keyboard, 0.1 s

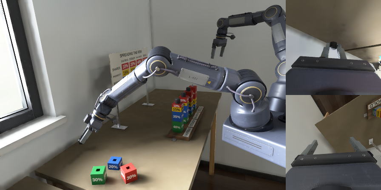R 526 169 1435, -11 99 13, -76 0 -65, 110. L -309 439 814, -61 76 -21, 32 0 -95, 25. Base. Camera 493, -2 29 96, 100 6 0

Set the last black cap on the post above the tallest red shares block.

L> d19 r7 w13 e1 x11
